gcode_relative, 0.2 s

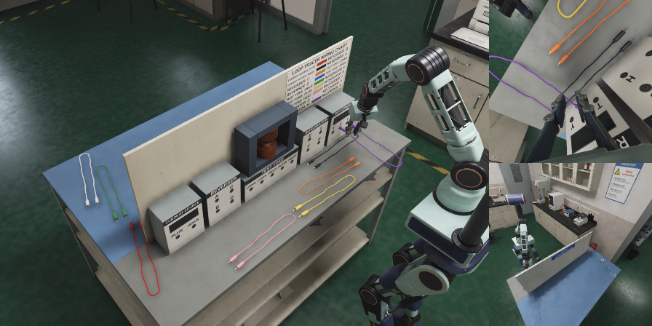R 539 -119 934, 24 -15 -96, 54 84 1, 24. Base. Camera -187 1140 2096, 53 -47 -70, -66 -75 0

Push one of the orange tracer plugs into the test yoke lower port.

G91 G1 X-13.7 Y9.7 Z-3.1 A0.6 B0.2 C-11.2 S24.2
